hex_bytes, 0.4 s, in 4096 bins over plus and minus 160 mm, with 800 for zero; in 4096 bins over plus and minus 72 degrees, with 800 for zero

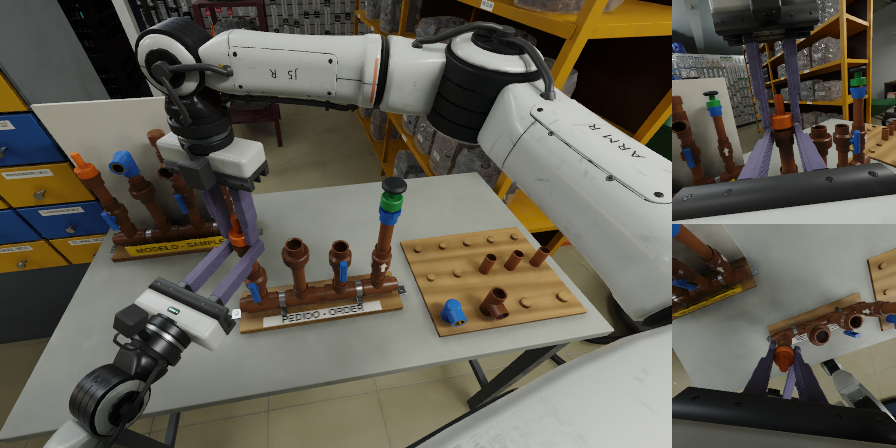R -159 348 327, 0 100 0, 94 0 -33, 35. L -157 383 331, 40 0 92, 92 -1 -40, 38. Base. Head -24 45. Camera 606, 0 71 71, 100 0 0

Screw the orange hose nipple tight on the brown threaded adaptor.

7F6801805806800BA9C4F800800800800800800FF4800800800800800
